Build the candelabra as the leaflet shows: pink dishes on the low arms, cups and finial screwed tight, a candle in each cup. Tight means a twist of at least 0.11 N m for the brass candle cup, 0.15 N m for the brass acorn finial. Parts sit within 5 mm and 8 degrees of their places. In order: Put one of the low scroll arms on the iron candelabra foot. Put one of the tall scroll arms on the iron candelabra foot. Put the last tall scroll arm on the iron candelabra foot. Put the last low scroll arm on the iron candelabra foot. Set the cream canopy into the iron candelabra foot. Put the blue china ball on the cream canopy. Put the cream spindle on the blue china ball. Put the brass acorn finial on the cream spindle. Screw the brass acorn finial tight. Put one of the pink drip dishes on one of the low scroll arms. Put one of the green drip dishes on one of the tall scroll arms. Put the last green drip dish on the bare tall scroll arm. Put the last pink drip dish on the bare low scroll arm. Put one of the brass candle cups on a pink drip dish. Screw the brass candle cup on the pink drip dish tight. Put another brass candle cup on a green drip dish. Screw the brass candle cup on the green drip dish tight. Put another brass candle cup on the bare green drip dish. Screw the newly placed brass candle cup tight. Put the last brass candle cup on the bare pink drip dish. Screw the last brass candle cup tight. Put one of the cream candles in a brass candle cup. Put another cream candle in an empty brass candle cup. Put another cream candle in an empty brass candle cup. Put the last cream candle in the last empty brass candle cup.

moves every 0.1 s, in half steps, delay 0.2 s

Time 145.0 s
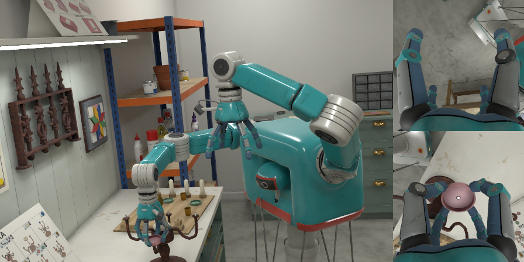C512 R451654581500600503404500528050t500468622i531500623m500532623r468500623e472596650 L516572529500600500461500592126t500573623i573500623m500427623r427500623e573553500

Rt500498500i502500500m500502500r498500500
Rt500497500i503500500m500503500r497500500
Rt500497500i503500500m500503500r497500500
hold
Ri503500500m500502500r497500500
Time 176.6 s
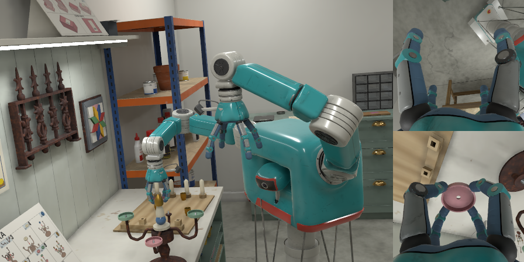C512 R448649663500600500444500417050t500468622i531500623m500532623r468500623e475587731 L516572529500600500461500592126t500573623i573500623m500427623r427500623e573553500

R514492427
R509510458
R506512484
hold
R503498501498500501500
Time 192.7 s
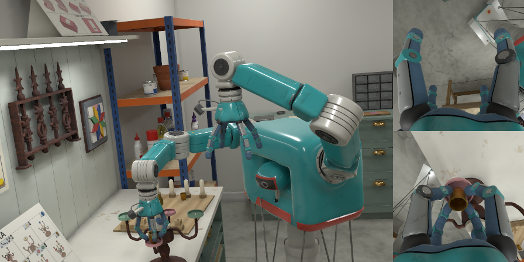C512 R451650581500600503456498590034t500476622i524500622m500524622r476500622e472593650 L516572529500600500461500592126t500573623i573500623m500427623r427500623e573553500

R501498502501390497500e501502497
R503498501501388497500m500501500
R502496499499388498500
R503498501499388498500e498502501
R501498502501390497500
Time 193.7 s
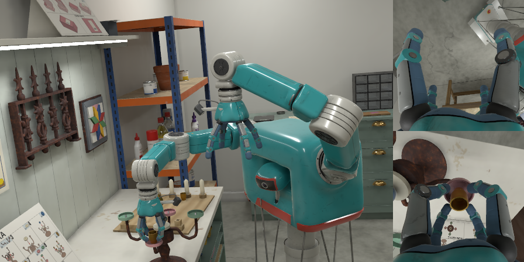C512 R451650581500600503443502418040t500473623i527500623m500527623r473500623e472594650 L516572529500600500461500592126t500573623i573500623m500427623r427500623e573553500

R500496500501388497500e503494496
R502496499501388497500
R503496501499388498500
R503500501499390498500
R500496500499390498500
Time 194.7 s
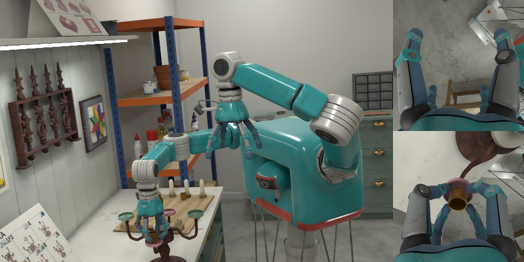C512 R451650581500600503600500490040t500473623i527500623m500527623r473500623e472595650 L516572529500600500461500592126t500573623i573500623m500427623r427500623e573553500

R503498501501388497500t500504500i496500500m500497500r504500500
R502498499499388498500t500511500i488500500m500489500r511500500e500496500
R500496500499394498500t500504499i494500498m500495499r506500498
R501496502499432498500t500502500i497500500m500499500r503500500
R503498501500474500500t500501500i495500500m500495500r501500500
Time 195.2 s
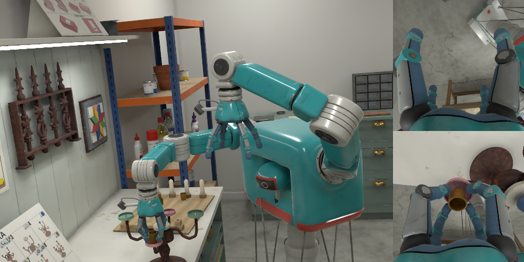C512 R451650581500600503567498575034t500477623i524500624m500524623r476500624e472595650 L516572529500600500461500592126t500573623i573500623m500427623r427500623e573553500

R503496501500494500500t500500501i496500500m500496500r499500500
Ri495500500m500496500
Rt500504498i495500498m500497498r505500498
Rt500510496i487500494m500489495r514500495
Rt500512495i484500492m500485493r517500493
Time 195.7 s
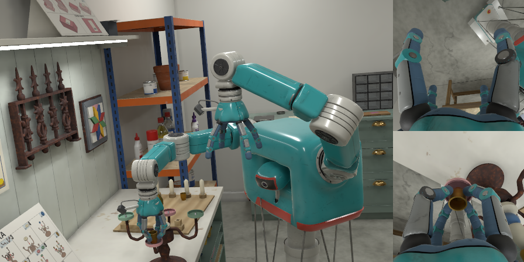C512 R451650581500600503540497591026t500479624i519500624m500519623r479500623e472595650 L516572529500600500461500592126t500573623i573500623m500427623r427500623e573553500

R503498501500522500500i484500492
R501498502501566502500m500486493
R501496502501598502500
R503496501499608503500e498494501
R503498501500612504500
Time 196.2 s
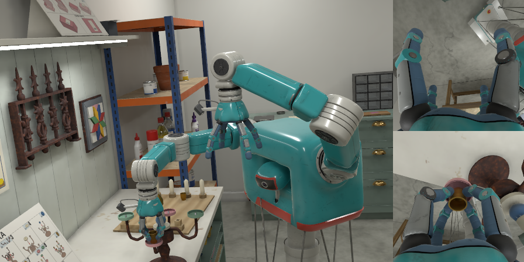C512 R451650581501600503574498567023t500481623i518500623m500518622r481500623e472596649 L516572529500600500461500592126t500573623i573500623m500427623r427500623e573552500

R501496502502612504500
R500496500501612502500
R503498501499612503500
R503498501499612503500e499494503
R501496502501610502500
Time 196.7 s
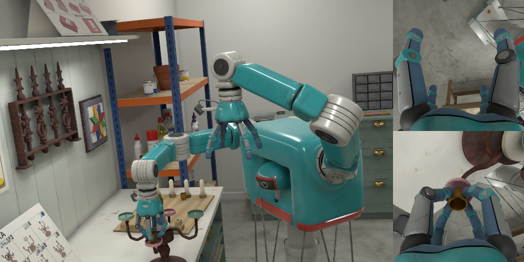C512 R451650581500600503598500479023t500481623i518500623m500518622r481500623e472595649 L516572529500600500461500592126t500573623i573500623m500427623r427500623e573553500

R501496502501610502500
R503498501499612503500
R503498501499612503500
R501496502501612502500e501496497
R501496502501612502500
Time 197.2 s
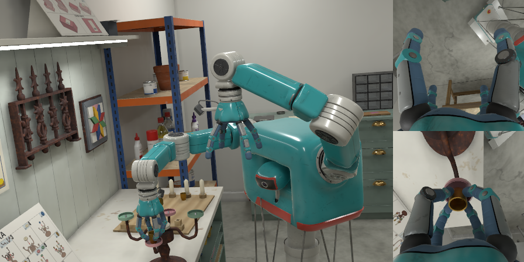C512 R451650581500600502532502405023t500481623i518500623m500518622r481500623e472595650 L516572529500600500461500592126t500573623i573500623m500427623r427500623e573552500

R501498502500612504500t500511495i483501491m501484492r517501492
R502498504499612503500t500509495i485501492m501486493r515501493
R504498503501612502500t500510495i484501492m501485493r516501492e501498502
R501498502501610502500t500511494i482501490m501483491r518501491
R501498502499610503500t500513494i480501489m501481490r520501490
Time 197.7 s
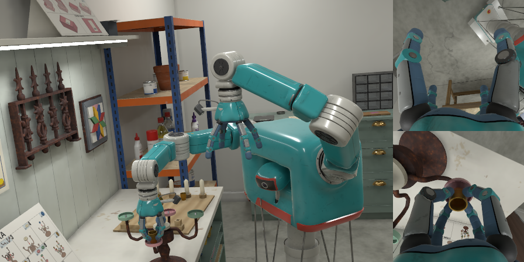C512 R451650581500600503426502432023t500481623i518500623m500518622r481500622e472594649 L516572529500600500461500592126t500573623i573500623m500427623r427500623e573553500

R502498504499612503500i479501488m501480489r521501489e498496505
R504496503501612502500i479501488m501480489r520501489
R504496503501612502500i479501488m502481489r520501489
R503498501499612503500t500512494i482501490m502484491r518501491
R501498502499612503500t500513494i480501489m502482491r519501490e498494501
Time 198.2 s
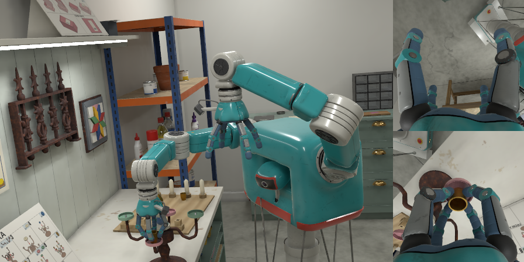C512 R451650581500600503402500519023t500481623i518500623m500518622r482500622e472593649 L516572529500600500461500592126t500573623i573500623m500427623r427500623e573552500

R501496502501612502500t500512494i482501490m502484492r518501491
R501496502502610504500t500507497i489501495m501491496r510501495
R503496501500610504500t500501500i499500500m500499500r501500500
R503496501499590503500t500499500i501500500m500501500r499500500
R503496501500546500500t500497500i502500500m500502500r498500500
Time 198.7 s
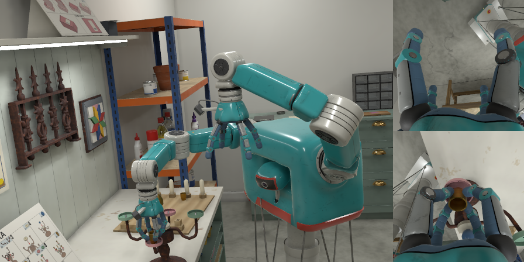C512 R451650581500600503467497594023t500481623i518500623m500518622r481500622e472593649 L516572529500600500461500592126t500573623i573500623m500427623r427500623e573553500

R503498501500492500500t500496499i503500499m500503499r497500499
R503498501500438500500t500494500i507500500m500506500r494500500e499496498
R501496502499404498500t500495500i508500500m500507500
R501496502499390498500i506500500
R503498501501388497500i503500500m500503501
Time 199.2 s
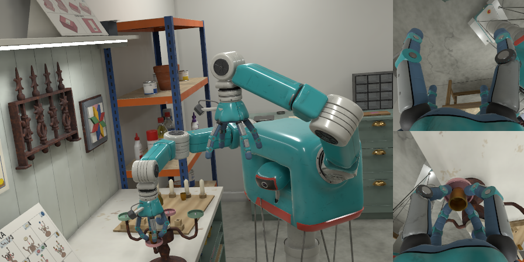C512 R451650581500600503457498590036t500474623i525500623m500524622r475500623e472593650 L516572529500600500461500592126t500573623i573500623m500427623r427500623e573553500

R502498499501390497500e503500496
R502496499499390498500r499500500
R501496502499388498500
R501498502501388497500
R501498502501390497500
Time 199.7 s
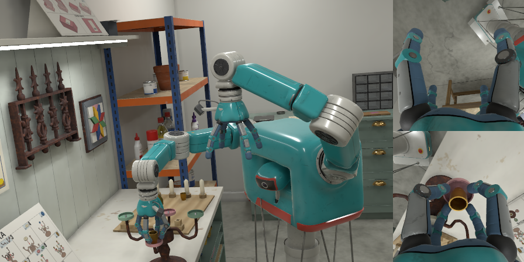C512 R451650581500600502402499519040t500473623i527500623m500527623r473500623e472593650 L516572529500600500461500592126t500573623i573500623m500427623r427500623e573553500

R503498501501390497500e501498502
R503496501499388498500
R502496499499388498500
R501498502501388497500
R501498502501390497500e500500496
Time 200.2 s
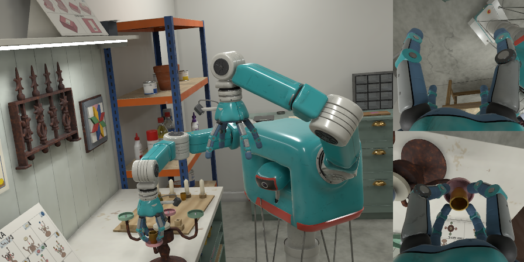C512 R451650581500600502442502418040t500473623i527500623m500527623r473500623e472594650 L516572529500600500461500592126t500573623i573500623m500427623r427500623e573553500

R502496499501390497500
R502496499499388498500
R503498501499388498500
R501496502501390497500e501500502
R501496502501390497500
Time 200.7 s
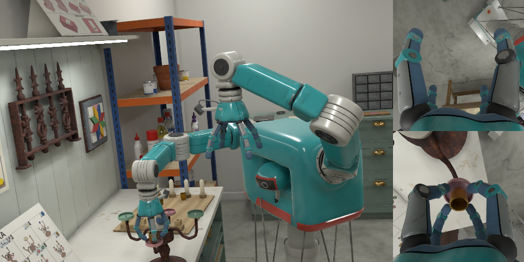C512 R451650581500600503541502409040t500473623i527500623m500527623r473500623e472595650 L516572529500600500461500592126t500573623i573500623m500427623r427500623e573553500

R502496499499388498500
R503498501499388498500e498500501
R503498501501388497500
R503496501501388497500
R503496501499390498500e498496501
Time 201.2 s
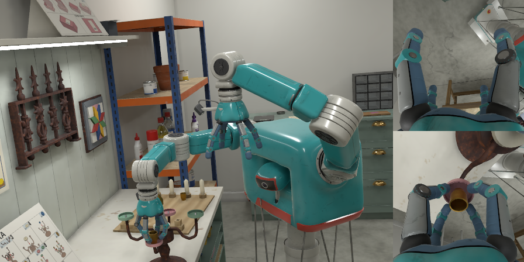C512 R451650581500600503598501479040t500473623i527500623m500527623r473500623e472595650 L516572529500600500461500592126t500573623i573500623m500427623r427500623e573553500

R501496502499390498500
R501496502499388498500t500507500i493500500m500492500r507500500
R502498499501388497500t500506500i494500500m500495500r505500500
R502498499501410497500t500506498i492500497m500491497r508500497
R503498501499454498500t500504500i495500500m500495500r504500500
